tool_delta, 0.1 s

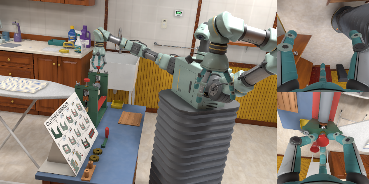R -243 516 1838, -1 100 0, -89 -1 45, 31, tips 0 -23 146, 20 11 146, -21 12 146. L 282 312 884, 0 100 0, -37 0 93, 142, tips 0 82 147, 71 -41 147, -71 -41 147. Base. Camera 840, 3 35 94, 100 -9 0

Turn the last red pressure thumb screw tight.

R499500500500500499485t500516493i480492490m518486490 L499500500500500500500 B500500500
